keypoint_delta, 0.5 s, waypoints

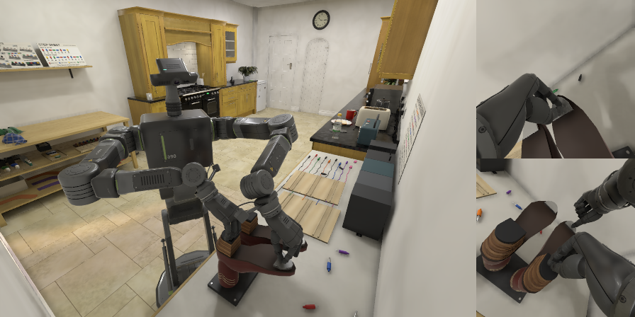R -27 515 528, 2 100 -1, 91 -2 -40, 0, tips 12 46 124, 22 49 125, 2 52 125, -12 51 122, -27 53 110. L 124 518 427, -1 100 0, -81 -1 58, 0, tips 15 -40 124, 18 -51 125, 7 -44 68, -10 -41 61, -21 -40 55. Base. Camera 778, 0 44 90, 100 0 0

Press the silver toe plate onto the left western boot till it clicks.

R498515502493500505501500501t505518491i498490495m502492497r500501500l500500500 L500507500t500493497i501508497m500500500r500500500l500500500 B500500500
